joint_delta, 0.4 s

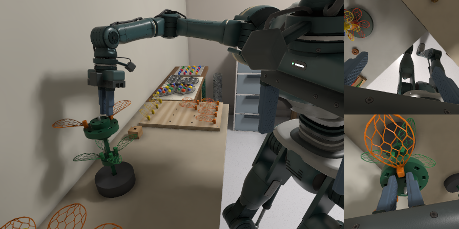R joints 102 49 -99 90 100 -73 1, 547 -223 241, 20 21 -96, -64 77 4, 16. L joints -10 133 32 127 134 -77 48, 312 236 345, 0 0 -100, -1 -100 0, 110. Torso joints 435. Base. Camera 512 404 518, -23 -86 -46, -95 30 -9

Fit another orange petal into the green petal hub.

R537535522528518445500531 L500501501500500500501500 B500500500
